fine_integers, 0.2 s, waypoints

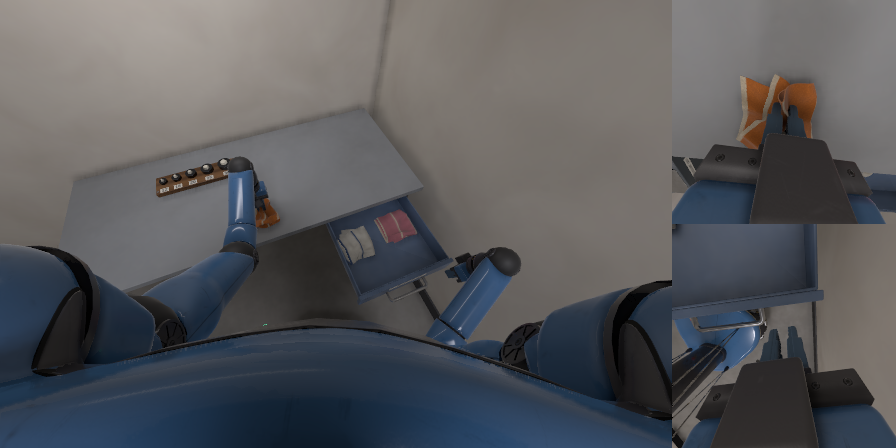R 361 -388 821, 18 10 -98, 47 -88 0, 14. L 596 341 821, 0 0 -100, 38 -93 0, 10. Base. Camera 97 4 1586, 50 3 -87, 6 -100 0
36116,-38806,82146,-29831,-7495,-3071,1352,59595,34081,82114,30811,6033,18,1018,0,0,0

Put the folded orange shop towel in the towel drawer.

36071,-38823,82170,-29829,-7493,-3073,1352,59549,34084,86856,30809,6032,51,556,41,58,4
